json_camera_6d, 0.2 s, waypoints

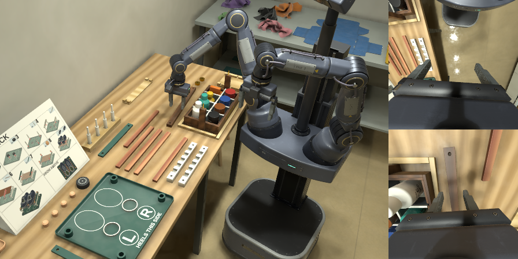R -81 -116 1912, -5 77 63, -94 -25 23, 48. L 222 -69 1462, -5 78 63, 81 40 -43, 110. Base. Camera 1175, 5 -78 -63
{"right": {"position": [-0.081, -0.116, 1.912], "rotation": [-0.333, 0.582, -0.742, -0.942, -0.246, 0.229], "gripper": 0.048}, "left": {"position": [0.222, -0.069, 1.462], "rotation": [0.583, -0.490, 0.648, 0.811, 0.397, -0.429], "gripper": 0.110}, "base": [0.000, 0.000, 0.000]}

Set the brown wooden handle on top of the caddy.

{"right": {"position": [-0.073, -0.124, 1.937], "rotation": [-0.333, 0.582, -0.742, -0.942, -0.246, 0.229], "gripper": 0.048}, "left": {"position": [0.222, -0.069, 1.462], "rotation": [0.583, -0.489, 0.649, 0.811, 0.398, -0.429], "gripper": 0.110}, "base": [0.000, 0.000, 0.000]}
